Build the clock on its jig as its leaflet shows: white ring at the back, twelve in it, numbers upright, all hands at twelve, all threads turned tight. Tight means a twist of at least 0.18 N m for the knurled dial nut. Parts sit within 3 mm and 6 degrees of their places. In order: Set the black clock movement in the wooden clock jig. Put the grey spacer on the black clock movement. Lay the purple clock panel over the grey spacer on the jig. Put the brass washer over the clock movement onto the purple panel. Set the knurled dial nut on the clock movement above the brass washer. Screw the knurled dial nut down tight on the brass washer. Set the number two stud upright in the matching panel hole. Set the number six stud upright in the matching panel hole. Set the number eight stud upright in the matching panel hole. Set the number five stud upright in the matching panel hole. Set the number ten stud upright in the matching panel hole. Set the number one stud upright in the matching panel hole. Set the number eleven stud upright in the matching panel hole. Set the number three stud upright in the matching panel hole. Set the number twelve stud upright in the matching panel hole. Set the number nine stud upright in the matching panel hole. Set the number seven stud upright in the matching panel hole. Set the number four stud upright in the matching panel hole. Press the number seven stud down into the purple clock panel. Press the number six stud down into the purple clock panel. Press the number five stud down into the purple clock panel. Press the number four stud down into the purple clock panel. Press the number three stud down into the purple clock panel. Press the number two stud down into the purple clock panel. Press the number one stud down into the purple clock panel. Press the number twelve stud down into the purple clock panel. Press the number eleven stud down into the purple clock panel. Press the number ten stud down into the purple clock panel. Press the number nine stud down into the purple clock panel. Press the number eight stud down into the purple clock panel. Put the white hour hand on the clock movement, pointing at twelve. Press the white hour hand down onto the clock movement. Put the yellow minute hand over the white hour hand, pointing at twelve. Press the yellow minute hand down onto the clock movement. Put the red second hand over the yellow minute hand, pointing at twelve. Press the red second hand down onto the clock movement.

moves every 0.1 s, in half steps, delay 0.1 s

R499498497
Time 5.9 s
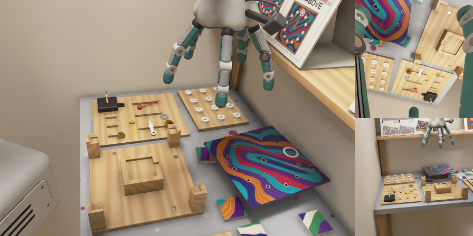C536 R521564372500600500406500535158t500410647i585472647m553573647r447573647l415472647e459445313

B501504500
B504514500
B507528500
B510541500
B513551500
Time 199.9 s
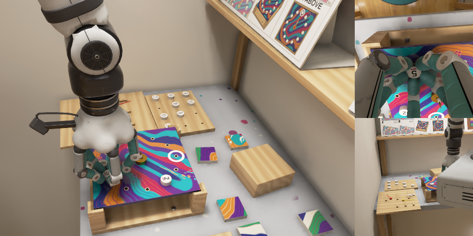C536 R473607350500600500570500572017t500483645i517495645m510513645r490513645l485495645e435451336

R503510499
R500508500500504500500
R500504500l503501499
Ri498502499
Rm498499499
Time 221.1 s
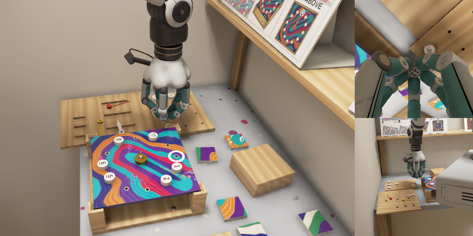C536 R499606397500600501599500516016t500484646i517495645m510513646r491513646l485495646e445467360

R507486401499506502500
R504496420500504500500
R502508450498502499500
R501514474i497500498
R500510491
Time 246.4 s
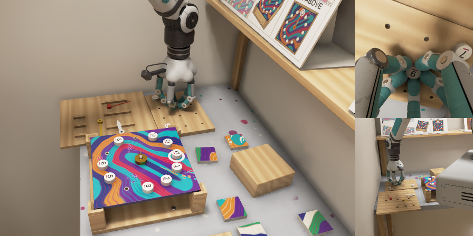C536 R505622434500600500531500595019t500481645i517494645m510513644r490513644l483494644e450493379

R494472489m499499500
R485468471
R473468436500502500500
R459470403
R451470388l501500500
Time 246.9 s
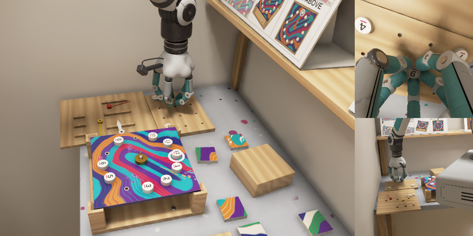C536 R502616427500600500532500595018t500481645i516494645m510513644r490513644l483495644e448484375

R447470382500502500500
R447470382
R450470386499502502500m499499499
R454472392
R460480406497502501500
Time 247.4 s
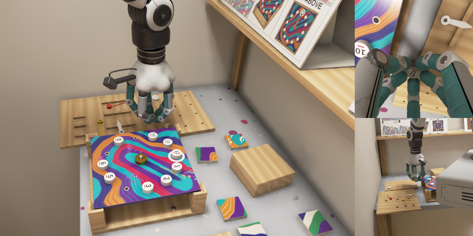C536 R489608397501600501533499594018t500481645i516494645m510513644r490513644l483494644e441463359

R471492435
R482502463
R492504483
hold
hold
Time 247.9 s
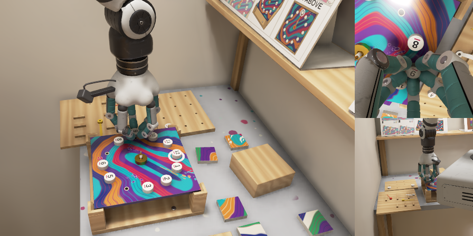C536 R482606381500600500534500594018t500481645i516494644m509513644r490513644l483494644e437457351

hold
R498504499500490500500
R501510498501482498500
R501512498501486498500r502499499
R498510499500494500500
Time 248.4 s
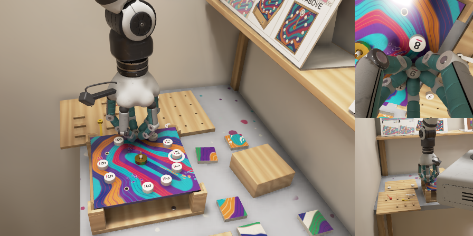C536 R482608381501600500528500596018t500481645i516494644m509513644r490513644l483494644e438458352

R498504499500498500500
Ri499500500m500499500r501499500
Rt500499500m500500501l500501500
hold
Rr501500500
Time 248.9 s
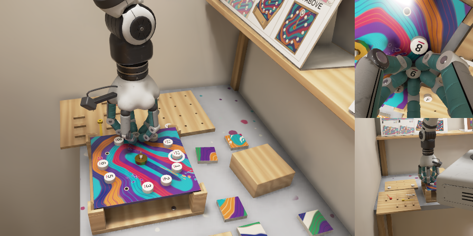C536 R482609382501600500525500597018t500481645i517494645m510513645r490513645l483494644e439459352

Rt500499501i501500500m501501500r499502500l498499501
Rt500497501i504499501m503504500r497504501l496498501
Rt500495502i506498502m504506502r496506502l494498502
Rm504505502r496505502
Rt500496501i504499501m502503501
Rt500497501i504499501
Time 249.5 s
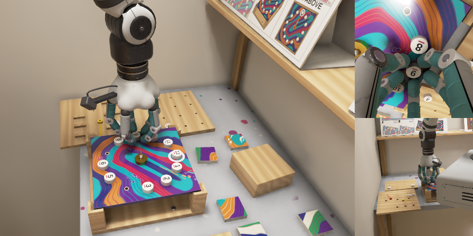C536 R482609382501600500525500597030t500477646i521493646m514518646r486519646l478493646e439459352

Rt500497501m501502500r499502500
R499498497i503499501
R498486499
R499472506
R504466535502504501500t500501500i499500500
R508472568502508501500
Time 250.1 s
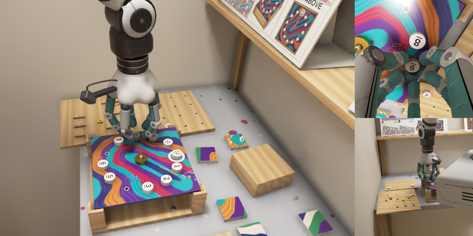C536 R482605383501600500525500597034t500474647i525492647m514520646r486520646l477493646e437457351

R513494595500510500500
R513520608500510500500r500499500
R513532612500512500500
R513532612500512500500
R513532612502512501500
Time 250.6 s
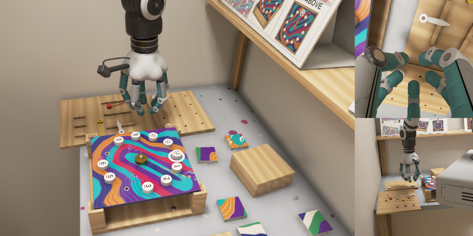C536 R486608410500600500535500594033t500475647i523492647m515520646r485520646l477493646e439465364

R512532610502512501500
R512530605503512499500
R510528595503510499500
R509520570501508498500
R506510543
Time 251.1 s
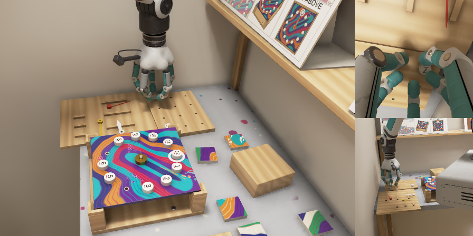C536 R489616438500600500544500590033t500475647i523492647m515520646r486520646l477493646e442482380

R503502517503502499500
hold
R499498497
hold
R498500499t500502500i498501500m499499500r501499500l501500500
R499510497500506500500t500502499i498501499
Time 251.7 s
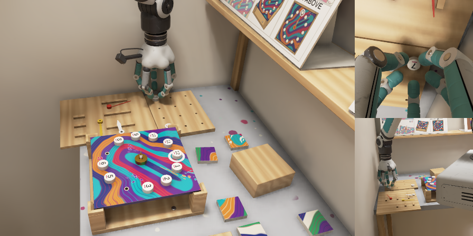C536 R490617442500600500546500589033t500475647i523492647m515520646r486520646l477493646e442486382

R499518497500510500500t500505498i493503497m496495498r504495498l506502498
R501522498500508500500t500502500i498501500m500499500r501499500l501500500
R501522498t500501500i499500500m499499500r501499500l502501500
R501512498t500505498i494502497m496494497r504494497l507502497
Rt500500501i500500501m501500500r500500501l500500501
